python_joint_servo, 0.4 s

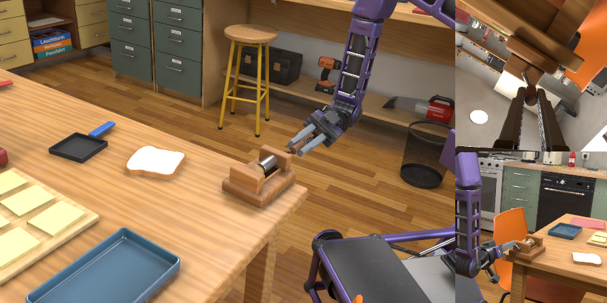R joints 66 65 2 113 -106 -89 -25, 369 -188 811, 75 66 0, -59 68 -44, 17. Torso joints 62. Camera 690 556 1258, -19 -84 -51, -98 19 5
arm.servo_j([1.154, 1.140, 0.029, 1.981, -1.858, -1.551, -0.429])
arm.gripper.move(0.017)
torso.move(0.062)

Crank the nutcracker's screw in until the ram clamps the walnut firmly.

arm.servo_j([1.079, 1.120, -0.034, 1.932, -1.803, -1.621, 0.517])
arm.gripper.move(0.000)
